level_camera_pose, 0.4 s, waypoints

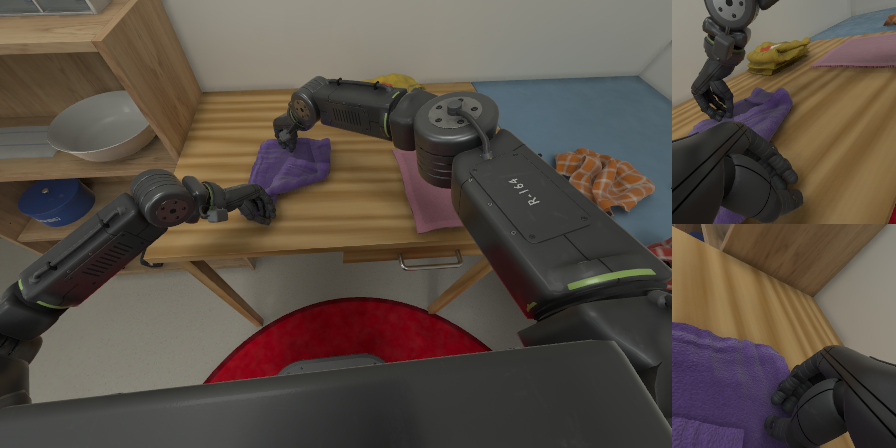R -126 470 544, -3 100 3, -71 -5 70, 10, tips 13 29 103, 18 51 105, 4 52 105, -11 47 103, -24 48 91. L -144 461 311, 40 91 -11, -37 5 -93, 5, tips 13 -31 104, 17 -48 105, 3 -49 105, -11 -47 102, -23 -51 92. Base. Head -6 57. Camera 1264, 0 84 54, 100 0 0
R468618386497600503429495570010t500500500i500500500m500500500r500500500l500500500 L464615328540591489463505407005t500500500i500500500m500500500r500500500l500500500 B500500500 E500500

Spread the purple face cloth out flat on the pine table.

R469617386495600503429495570004t501507499i500495499m500497499 L464614328539591489463505407005m500501500r500499500l500499500 E500499
